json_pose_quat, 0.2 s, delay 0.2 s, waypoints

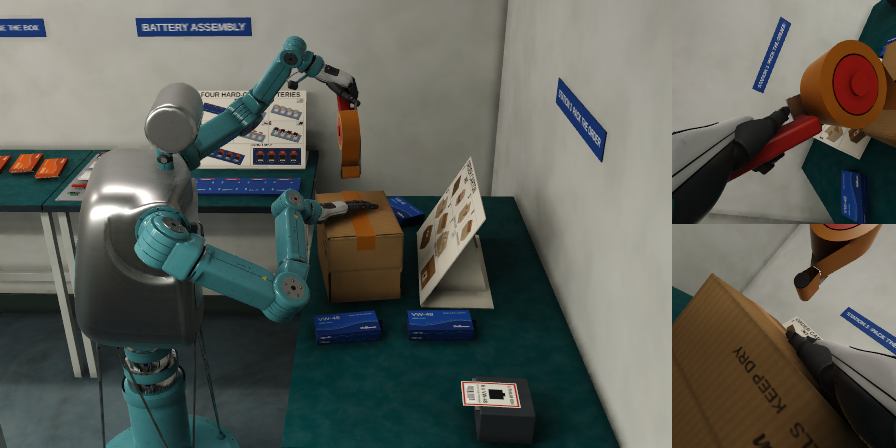R 559 63 141, 41 14 -90, 85 29 43, 30, tips 56 104 74, 27 144 95, 4 154 101. L 617 312 425, 35 25 -90, -87 44 -21, 0, tips 65 -96 79, 21 -43 78, 4 -43 70. Base. Camera 215 -1705 1066, 16 88 -45, 98 -18 -1
{"right": {"position": [0.559, 0.063, 0.141], "rotation": [0.129, 0.568, 0.793, 0.182], "gripper": 0.030, "thumb": [0.056, 0.104, 0.074], "index": [0.027, 0.144, 0.095], "middle": [0.004, 0.154, 0.101]}, "left": {"position": [0.617, 0.312, 0.425], "rotation": [0.218, -0.530, 0.819, 0.012], "gripper": 0.000, "thumb": [0.065, -0.096, 0.079], "index": [0.021, -0.043, 0.078], "middle": [0.004, -0.043, 0.070]}, "base": [0.000, 0.000, 0.000]}

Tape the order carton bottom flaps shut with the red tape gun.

{"right": {"position": [0.558, 0.063, 0.137], "rotation": [0.123, 0.568, 0.796, 0.169], "gripper": 0.015, "thumb": [0.055, 0.104, 0.075], "index": [0.026, 0.143, 0.098], "middle": [0.005, 0.146, 0.110]}, "left": {"position": [0.617, 0.207, 0.450], "rotation": [0.238, -0.525, 0.816, 0.042], "thumb": [0.064, -0.096, 0.079], "index": [0.023, -0.044, 0.072], "middle": [0.005, -0.045, 0.063]}, "base": [0.000, 0.001, 0.000]}
